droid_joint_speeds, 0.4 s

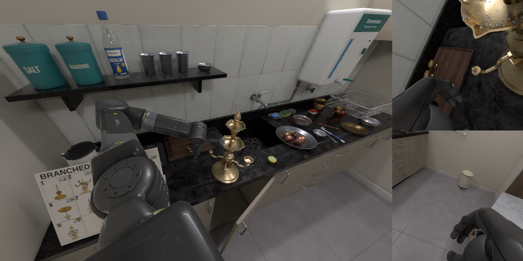R joints 87 123 -99 63 138 -69 -50, 96 -732 221, 9 32 -94, 96 -27 0, 19, tips 15 30 124, 23 64 125, 7 64 125, -10 40 66, -22 39 59. L joints 96 94 -117 127 49 -79 84, 287 462 135, -24 -2 -97, -67 -72 18, 46, tips 15 -16 124, 24 -77 125, 6 -77 125, -10 -40 66, -21 -39 59. Torso joints 380. Base. Head 57 38. Camera 34 72 666, 43 66 -61, 84 -54 0

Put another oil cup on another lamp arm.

[0.00, 0.00, 0.00, 0.00, 0.00, 0.00, 0.00, 0.80, 0.000, 0.000, 0.000, 0.000, 0.000, 0.000, 0.000, 0.000, 0.000, 0.000, 0.000, 0.000, 0.000, 0.000, 0.000, -0.19, -0.03, -0.07, -0.64, -0.21, 0.59, 0.23, 0.52, 0.000, 0.000, 0.000, 0.000, 0.000, 0.000, 0.000, 0.000, 0.000, 0.000, 0.000, 0.000, 0.000, 0.000, 0.000, 0.000, 0.000, 0.000, 0.000, 0.00, 0.00]
